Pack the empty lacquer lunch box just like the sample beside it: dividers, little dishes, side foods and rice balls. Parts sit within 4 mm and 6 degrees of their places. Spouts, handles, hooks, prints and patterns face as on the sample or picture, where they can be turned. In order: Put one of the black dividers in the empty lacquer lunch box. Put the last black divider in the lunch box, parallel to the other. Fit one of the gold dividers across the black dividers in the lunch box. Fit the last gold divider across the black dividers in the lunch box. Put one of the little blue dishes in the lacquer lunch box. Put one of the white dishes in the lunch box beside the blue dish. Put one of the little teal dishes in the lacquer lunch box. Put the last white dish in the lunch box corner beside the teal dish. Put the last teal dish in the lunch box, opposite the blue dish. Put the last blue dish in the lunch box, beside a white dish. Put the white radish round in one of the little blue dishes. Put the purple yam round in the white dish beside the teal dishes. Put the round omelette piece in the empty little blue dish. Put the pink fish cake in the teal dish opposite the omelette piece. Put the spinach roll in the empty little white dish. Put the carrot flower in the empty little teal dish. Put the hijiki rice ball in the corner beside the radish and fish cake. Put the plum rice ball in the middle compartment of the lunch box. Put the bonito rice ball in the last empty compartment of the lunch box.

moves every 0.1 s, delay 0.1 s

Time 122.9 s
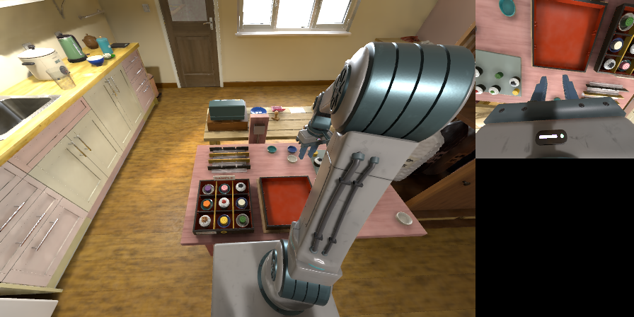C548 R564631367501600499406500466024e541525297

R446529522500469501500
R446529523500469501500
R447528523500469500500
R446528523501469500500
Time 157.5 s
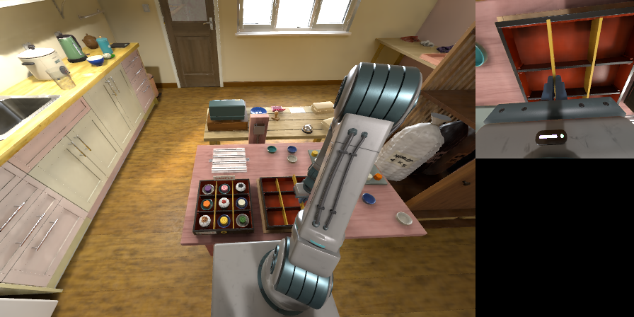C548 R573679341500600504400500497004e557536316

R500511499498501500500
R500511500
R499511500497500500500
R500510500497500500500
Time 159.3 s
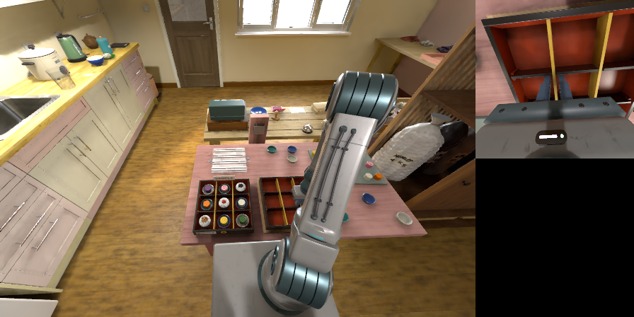C548 R573683341500600499400500498017e554539321

R505481538500502500540
R507490554500504500540e482510518
R508496562500506500540e485519527
R508499566500508500519e489524530
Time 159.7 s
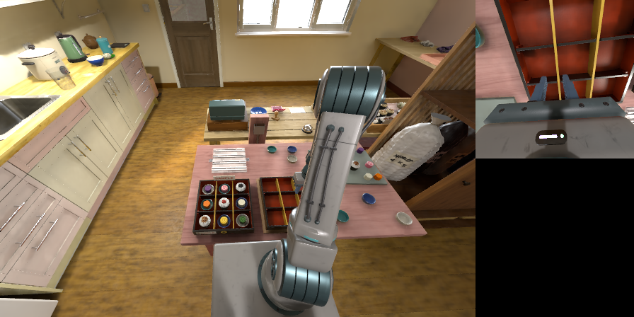C548 R575676358500600499400500502057e547542327

R509500566501509500500e492527530
R509500566501508500500
R508500566501508500500
R509501566500509500500
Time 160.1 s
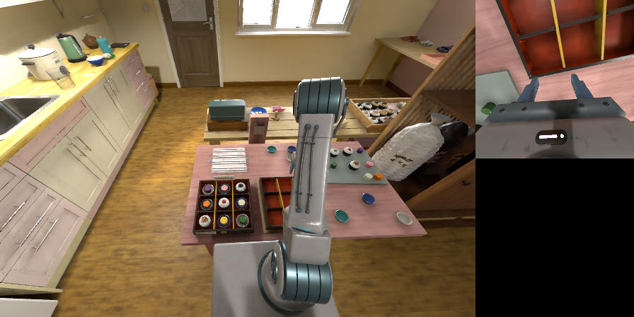C548 R580676386500600499401500514066e544555340

R509501566500509500500
R509500566501508500500
R509501565501508500500
R509506559501506500500
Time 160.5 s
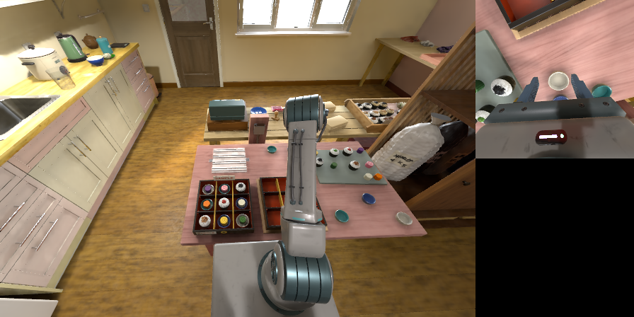C548 R583676414500600499404500527066e546574352

R508511553501504500500
R506516539
R504522523
R502519510
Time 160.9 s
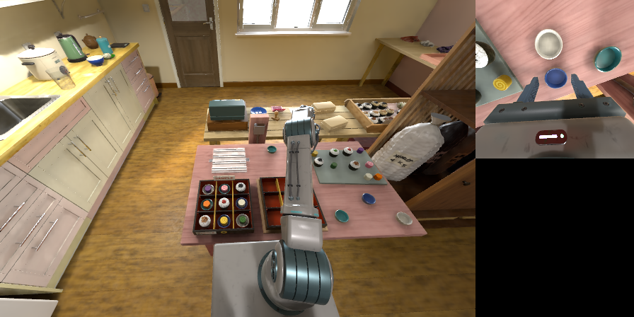C548 R586682434500600498405500532066e553597358

R501509504
hold
hold
hold
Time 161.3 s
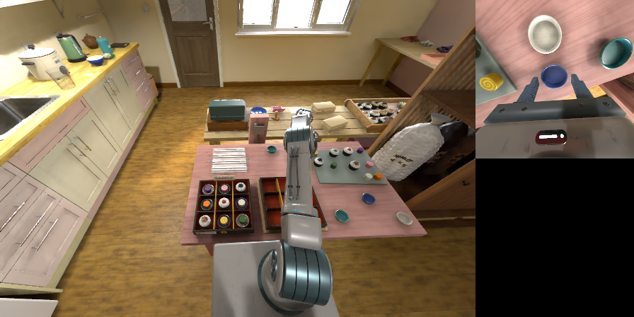C548 R587685435500600499405500531066e554600359

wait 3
R500501500
R500504499
R501507499
R501509500
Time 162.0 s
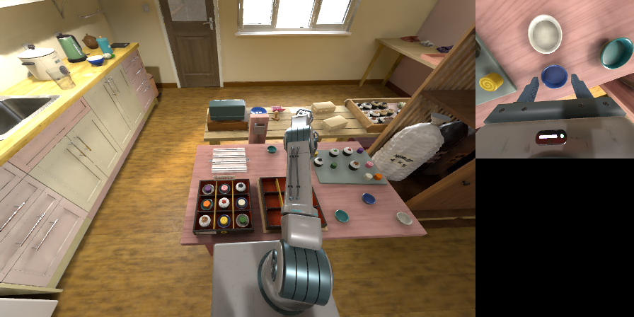C548 R587687435500600499405500531066e554600359

R501508500
R500505500
hold
hold
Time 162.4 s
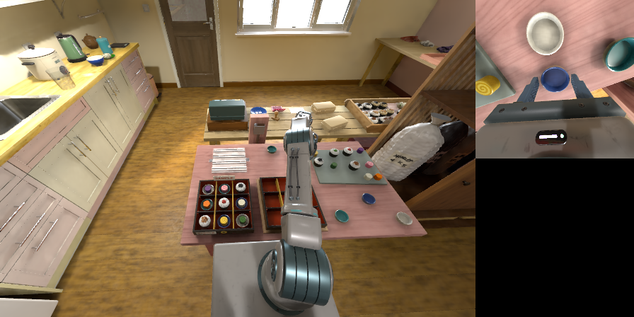C548 R587689435500600499405500531066e554602359

R500500499500500500497
R500500499500500500496
hold
R500500501500500500497
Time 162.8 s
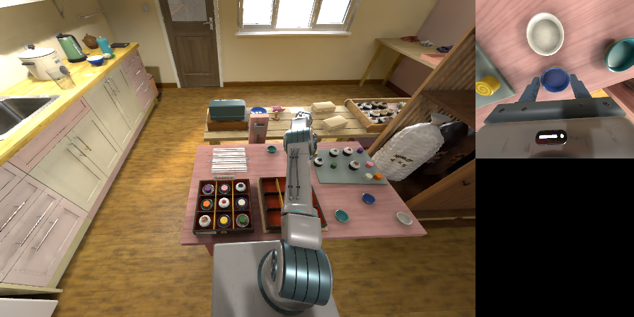C548 R587689435500600499405500531062e554602359

hold
R500500500500500500497
hold
hold
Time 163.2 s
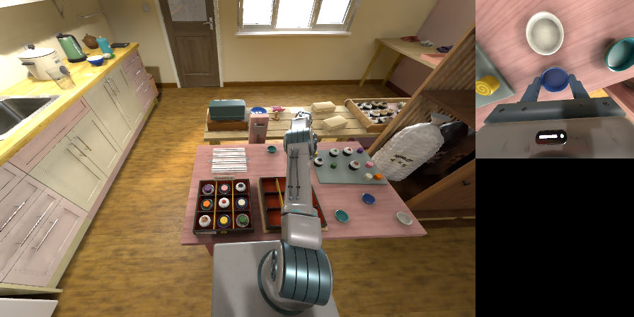C548 R587689435500600499405500531057e554602359

hold
hold
R500485499
R500471496500501500500
R500465482500502500500
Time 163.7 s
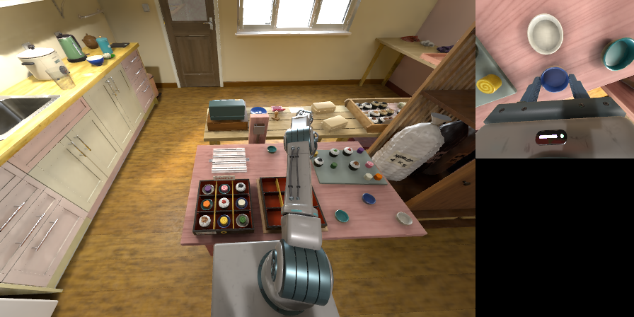C548 R587683435500600500405500532057e553597358

R499470464500503500500e480439486
R498480449500506500500
R498490439500510500500
R499497433499512500500
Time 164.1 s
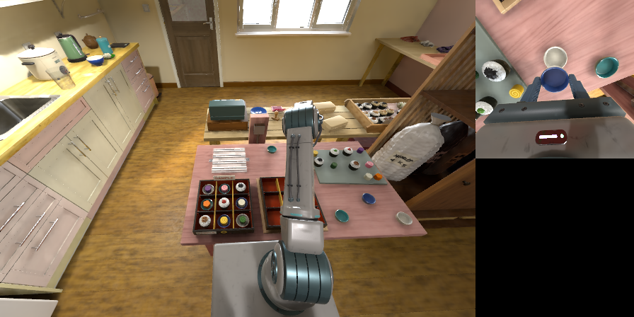C548 R586674415500600500408500540057e546571351

R498499431499512500500
R498500430499512500500
R499500430499513500500
R499500431499513500500
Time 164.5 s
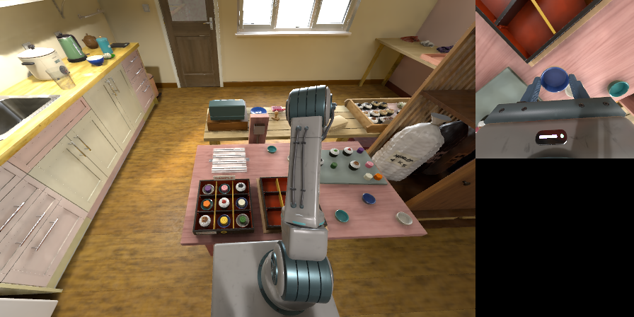C548 R585674386500600500417500556057e543553339

R498500431499512500500
R498501431499510500500e503475474
R499502433499508500500e506478475
R499504446e509485481
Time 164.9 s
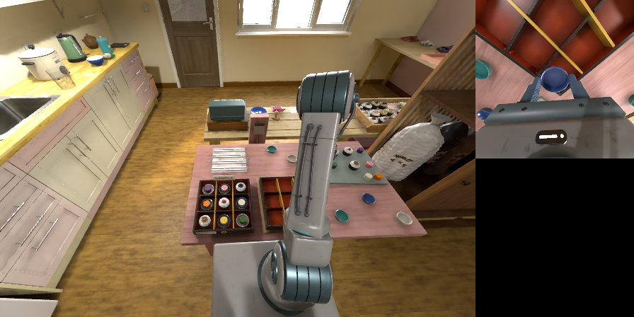C548 R584674357500600500426500568057e545542328

R499506462
R499506480
R500503493500501500500
hold
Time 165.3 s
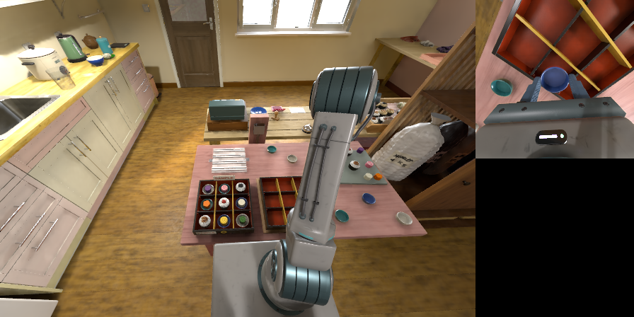C548 R583676347500600500427500569057e548540324

hold
hold
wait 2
R499514500
R499527500
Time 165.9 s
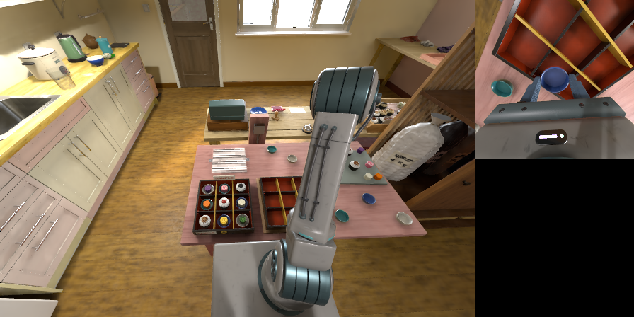C548 R583677347500600500428500569057e550541325

R500527500
R500519500
R500510499
R500503499500499500507
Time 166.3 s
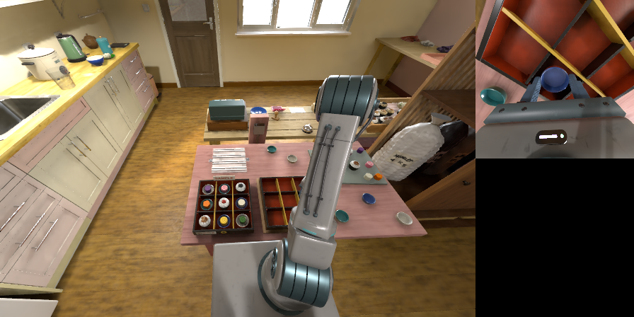C548 R583687347500600500428500569058e556546330

R500500500
hold
hold
R500500500
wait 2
R500487500
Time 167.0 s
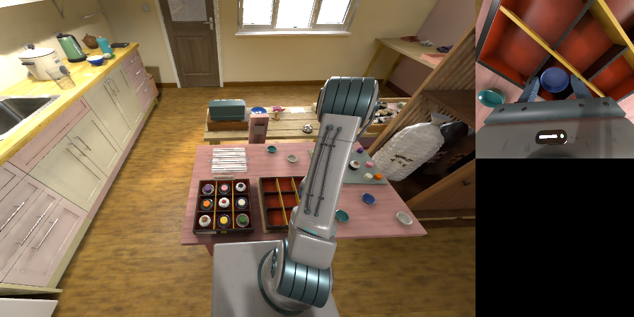C548 R583687347500600500427500568064e556546330

R503475500
R515472497
R532478493500500500503
R550487490
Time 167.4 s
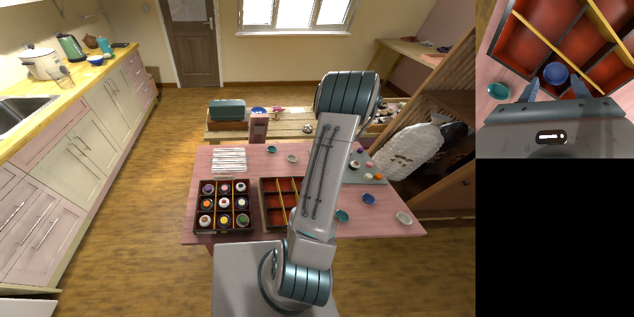C548 R587678346500600500427500568064e554541324

R561494488
R565498487
R566500486e535515502
R566500486e535517501
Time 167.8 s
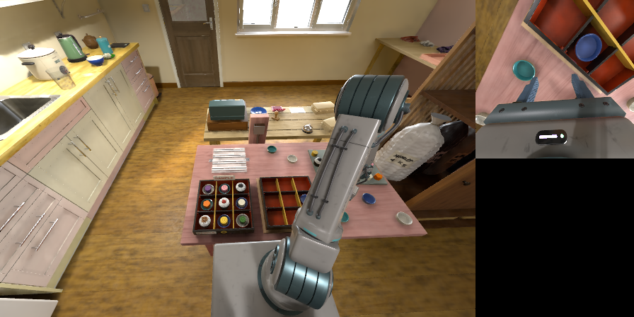C548 R612675340499600500427500568067e568545323

R566500487
R566500487
R566500487
R565500486
